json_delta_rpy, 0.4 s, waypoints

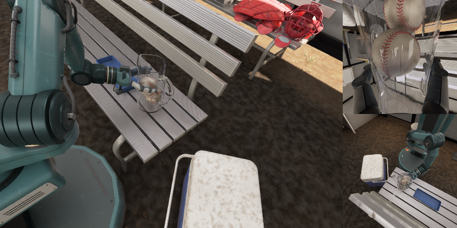R 529 76 522, 86 -43 -29, 44 90 -2, 97, tips 0 -53 123, 10 59 124, -10 56 124. Camera 247 -320 982, 43 40 -81, 76 -64 8

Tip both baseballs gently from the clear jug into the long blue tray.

{"arm": {"position": {"x": 0.0, "y": 0.0, "z": 16.0}, "rotation": {"roll": 0.2, "pitch": -2.0, "yaw": 3.7}, "grip": 0.77, "thumb": {"thumb_x": 0.0, "thumb_y": 34.2, "thumb_z": -0.9}, "index": {"index_x": 0.0, "index_y": -26.3, "index_z": 4.7}, "middle": {"middle_x": 0.0, "middle_y": -24.7, "middle_z": 3.1}}}
